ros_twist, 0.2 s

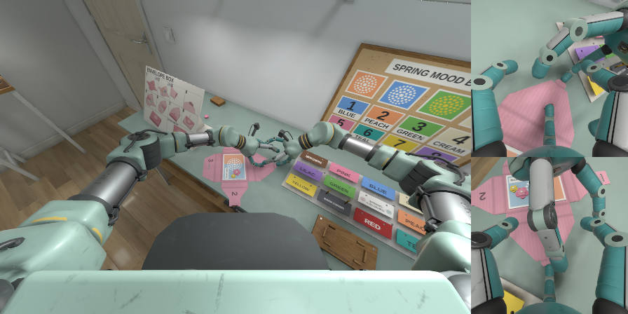R 536 -157 64, 12 69 -71, 80 -49 -35, 108, tips 0 -60 147, 52 30 147, -57 33 146. L 565 -145 53, 14 -79 -60, -36 -60 71, 104, tips 0 60 147, 52 -30 146, -51 -29 147. Base. Head 0 52. Camera 100 -2 621, 61 0 -79, 0 -100 0

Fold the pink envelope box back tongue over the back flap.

right_twist: {linear: {x: 0.000, y: 0.000, z: 0.000}, angular: {x: 0.00, y: 0.00, z: 0.00}}
right_gripper: {position: 0.093}
right_thumb: {thumb_x: 0.000, thumb_y: 0.000, thumb_z: 0.000}
right_index: {index_x: 0.000, index_y: 0.000, index_z: 0.000}
right_middle: {middle_x: 0.011, middle_y: -0.007, middle_z: -0.001}
left_twist: {linear: {x: 0.000, y: 0.000, z: 0.000}, angular: {x: 0.00, y: 0.00, z: 0.00}}
left_gripper: {position: 0.115}
left_thumb: {thumb_x: 0.000, thumb_y: 0.000, thumb_z: 0.000}
left_index: {index_x: 0.000, index_y: 0.000, index_z: 0.000}
left_middle: {middle_x: -0.004, middle_y: -0.004, middle_z: -0.006}
cmd_vel: {linear: {x: 0.000, y: 0.000}, angular: {z: 0.00}}
head: {pan: 0.00, tilt: 0.00}
